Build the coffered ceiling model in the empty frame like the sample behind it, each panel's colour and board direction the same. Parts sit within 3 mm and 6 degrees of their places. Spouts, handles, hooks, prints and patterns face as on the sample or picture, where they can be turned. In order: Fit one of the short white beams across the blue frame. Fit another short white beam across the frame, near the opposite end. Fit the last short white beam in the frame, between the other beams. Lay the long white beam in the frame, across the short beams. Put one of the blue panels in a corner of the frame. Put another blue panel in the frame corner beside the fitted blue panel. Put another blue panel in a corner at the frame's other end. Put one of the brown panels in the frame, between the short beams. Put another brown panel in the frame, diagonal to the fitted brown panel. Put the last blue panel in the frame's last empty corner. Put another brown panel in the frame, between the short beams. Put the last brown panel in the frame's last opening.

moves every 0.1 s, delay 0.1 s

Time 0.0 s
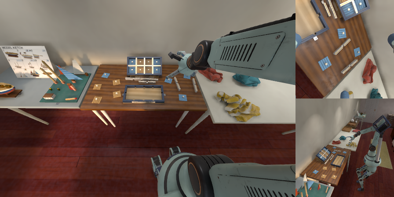C554 R547584370496573568580462546142t500418647i571541647m429541647e552502247

hold
B504498500
B513494500
B526488500
B538483500
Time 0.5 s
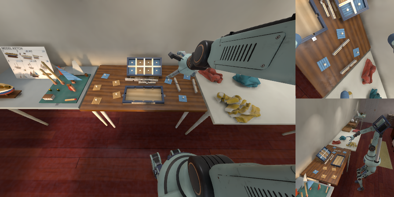C554 R547583370496573569580462545142t500418647i571541647m429541647e552502247

B547478500
B552476499
B554475499
B552476500
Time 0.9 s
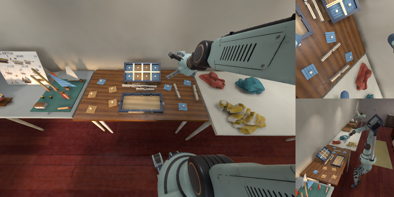C554 R547584369496573568580462546142t500418647i571541647m429541647e551502244

B546479500
B537483500
B527487500
B514493500
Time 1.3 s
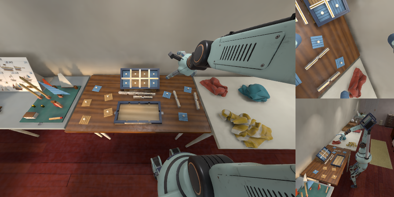C554 R547584369496573568580462546142t500418647i571541647m429541647e552502245

hold
hold
hold
hold
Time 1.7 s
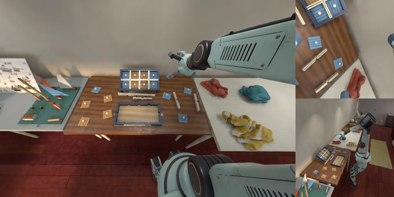C554 R547584370496573568580462546142t500418647i571541647m429541647e552502248

hold
hold
hold
R501506504498501501500t500505500i495497500m505497500
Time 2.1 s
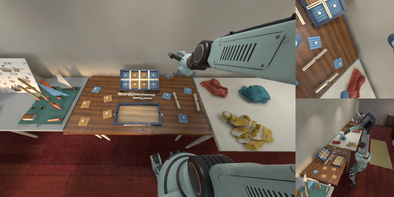C554 R547584370496573568580462546142t500418647i571541647m429541647e552502247

R503513509495503502500t500512500i490494500m510494500
R505523515492504502500t500511500i490494500m510494500
R506531519489506503500t500509499i491495499m509495499
R508538521487507504500t500506500i491495500m509495500
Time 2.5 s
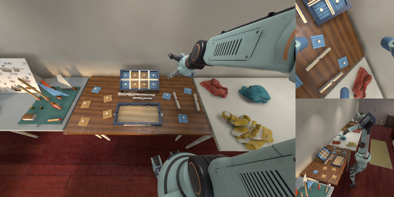C554 R549592374497579562584468545124t500430647i560535647m440535647e552502256

R510543522486508504500t500505500i490495500m510495500
R511545519486509503500t500506500i490494500m510494500
R511546516486509503500t500507500i490494500m510494500
R511547513487508503500t500508500i490494500m510494500
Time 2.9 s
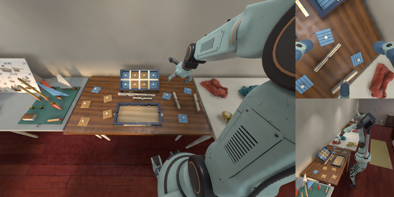C554 R553611382499590543590482539101t500438647i549528647m451528647e551506279

R511547511487508502500t500508500i490494500m510494500
R511549508487509502500t500508500i490494500m510494500
R511549506487509502500t500509500i490494500m510494500
R511548503488508501500t500509500i489494500m511494500
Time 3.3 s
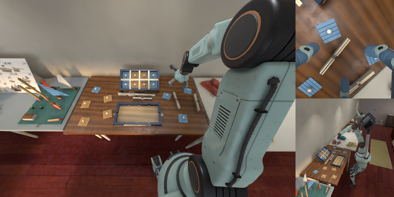C554 R558633386500597524595493529076t500448647i537521647m463521647e553516301

R512549501488508501500t500511500i489494500m511494500
R511545499489508501500t500512500i491495500m509495500
R509538497491507501500t500512500i495497500m505497500
R506529497493505500500t500512500i497498500m503498500
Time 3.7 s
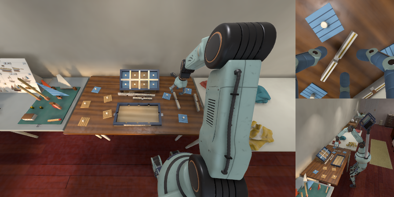C554 R563653386500600506598499518049t500462647i525515647m475515647e555529318

R504519498495504500500t500503499i495497498m505497498
R502510498t500511496i484491493m516491493
Rt500503499i497498499m503498499
Rt500511497i491495496m509495496
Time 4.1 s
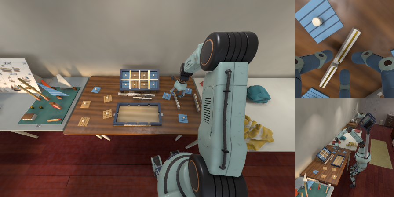C554 R565661385500600500599500513026t500473645i515509643m485509643e557536324

Rt500500502i508505503m492505503
R500501500t500497502i509505503m491505503
R502506497
R503510495
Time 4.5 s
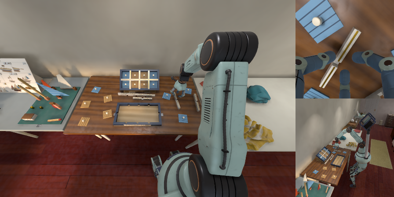C554 R565661385500600500599500513034t500474646i521512646m479512646e557536324

R502507497
hold
hold
R500507499
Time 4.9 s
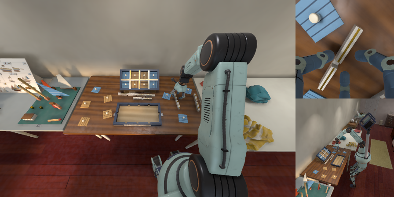C554 R565664384500600500599500513039t500472647i524514647m476514647e557537325

R499515499t500506500i495497500m505497500
R499518500t500512500i490494500m510494500
R500516501t500512500i490494500m510494500
R500509500t500504499i497498499m503498499
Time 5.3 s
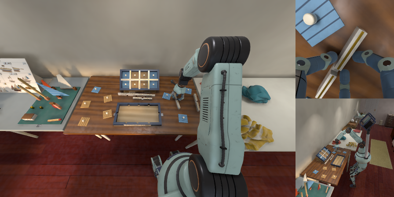C554 R565670383500600500599500513025t500480647i518510647m482510647e557540327

Rt500507497i490494495m510494495
Rt500516491i480488487m519488487
Rt500524486i472483479m528483479
Rt500524486i480485484m520485484
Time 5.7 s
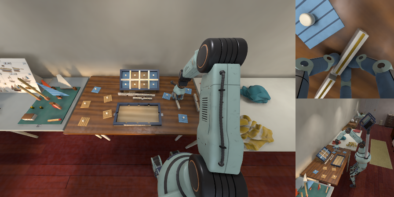C554 R565671383500600500599500513008t500483646i506507642m494507642e557542328

Rt500525486i481485484m519485484
Rt500524486m519485484
hold
hold
R500491500
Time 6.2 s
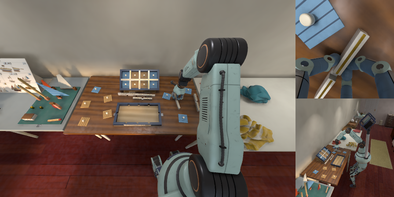C554 R565671383500600500599500513007t500484646i505508642m494507642e557541328

R498482499
R490474495
R479470491500501500500
R468476487500501501500
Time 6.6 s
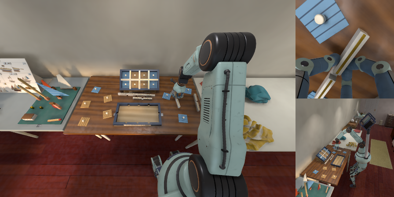C554 R562662382500600500599500513007t500484646i505508642m494507642e556537325

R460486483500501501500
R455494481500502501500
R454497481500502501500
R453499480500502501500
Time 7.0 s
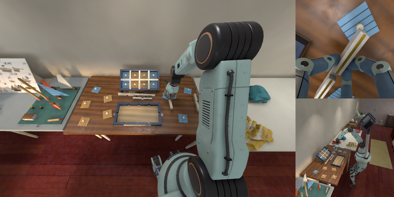C554 R544657374499600501599501511007t500484646i505508642m494507642e548529317

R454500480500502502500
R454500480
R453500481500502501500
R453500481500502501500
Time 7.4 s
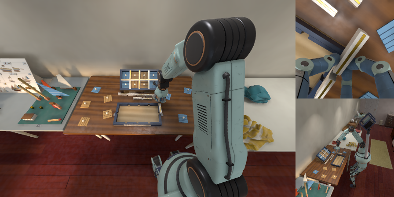C554 R524657366498600502600502508007t500484646i505508642m494507642e539526313

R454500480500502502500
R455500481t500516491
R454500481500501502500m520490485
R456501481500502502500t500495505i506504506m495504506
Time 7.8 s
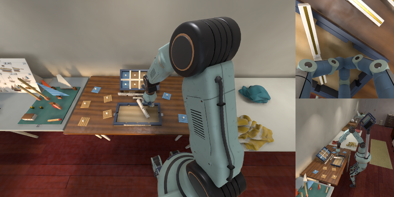C554 R503657357497600502600503506000t500493642i505502641m495502641e530525309

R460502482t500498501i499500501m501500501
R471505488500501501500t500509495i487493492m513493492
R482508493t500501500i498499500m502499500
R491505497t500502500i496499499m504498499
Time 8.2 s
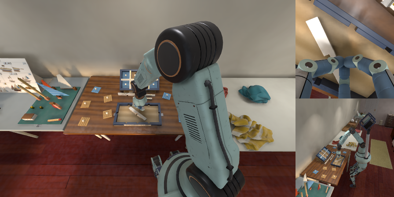C554 R488658351495600503600504504000t500492643i506503643m494503643e523526306

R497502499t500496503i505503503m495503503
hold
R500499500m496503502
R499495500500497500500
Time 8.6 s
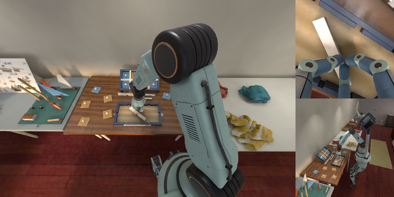C554 R486659350495600502600505504007t500488646i510505646m490505646e521527306

R498492500500494499500t500495500i505503501m495503501
R496494500500489499500t500483500i515509500m485509500
R495498500500484499500t500481500i516510500m484510500
R495500501500482499500i513508500
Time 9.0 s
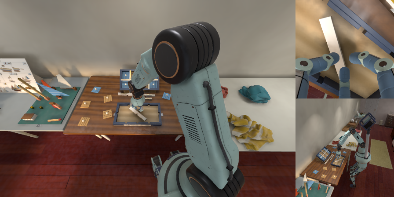C554 R485657350496600502599504516028t500477647i519510646m481510647e521526305

R495500501500482499500
R495500500500482499500
R495501500500483499500
R495501500500483499500m499500500
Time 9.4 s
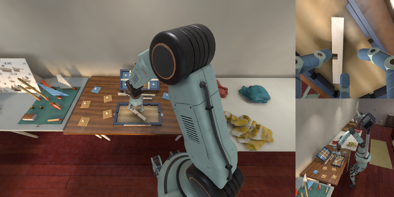C554 R483657350497600501590502543049t500468647i528516647m473516647e520527306

R495501500500482499500
R495501500500482499500
R495502501500483499500
R495505501500484499500
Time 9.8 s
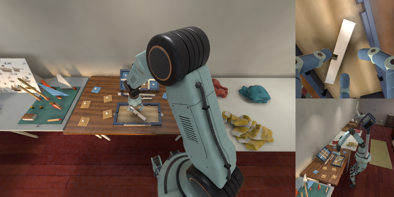C554 R481658350499600500576501565049t500468647i528516647m472516647e518529306

R495507500500486499500
R497505500500491499500
hold
hold
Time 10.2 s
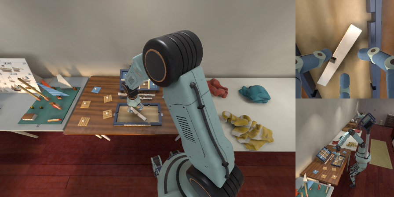C554 R479660350500600500563500578049t500468647i528516647m472516647e516531307

R501506499
R501512499
R501516500
R501517500t500506500i495497500m505497500
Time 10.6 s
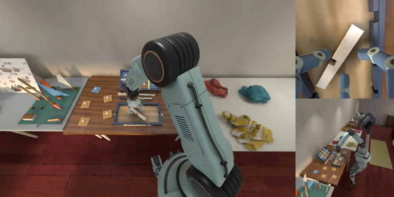C554 R479663350500600500563500577049t500468647i528516647m472516647e515532308

R501516500t500512500i490494500m511494500
R500513500t500512500i490494500
R500507500i493496500
Rt500507497i493495496m507495496
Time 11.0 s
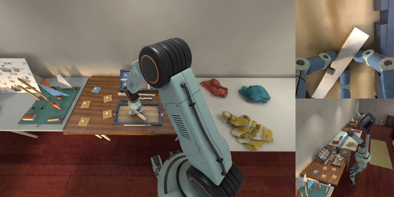C554 R480669350500600500563500577031t500476647i520513647m481512647e513536311

Rt500516492i483488489m517488489
Rt500525485i474482480m526482480
Rt500524486i477484483m523484483
Rt500527486i483484487m517483487
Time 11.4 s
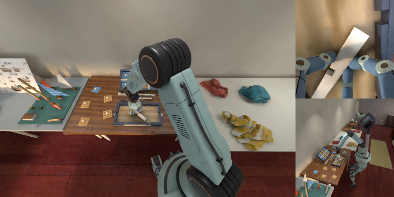C554 R480670350500600500563500577016t500477646i506511640m494511640e513536311

Ri487484490m513484490
Rm513483489
Ri485484487
hold
R500499500m512482488
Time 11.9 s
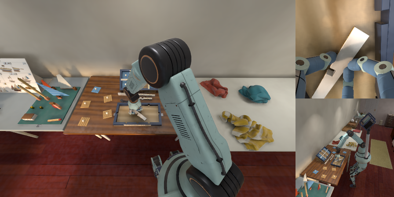C554 R480670350500600500563500577015t500477646i506511641m495511641e513536311

R500492499
R498483498500499500500m515484486
R490476494500496500500
R480473488499492500500
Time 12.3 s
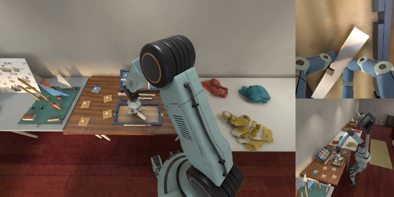C554 R479664349500600500562500578015t500477646i506510641m495510641e514534309

R469479482499488500500
R462489477499486500500
R459496476499485501500
R458500475498484501500
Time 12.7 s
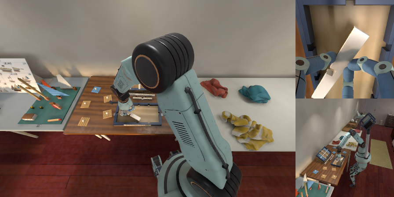C554 R465657341500600499547501588015t500477646i506510641m495510641e511531303

R457500474498483501500
R458500475499484501500
R458500475499484501500
R458501475499484501500
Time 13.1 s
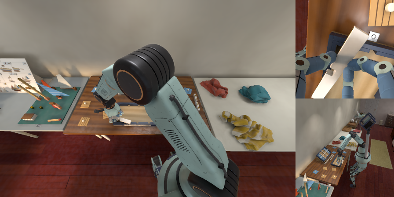C554 R446657329500600497523503597015t500477646i506510641m495510641e501534298

R461504477499485501500
R466508480499487501500
R477512486499491501500
R488514493499496501500
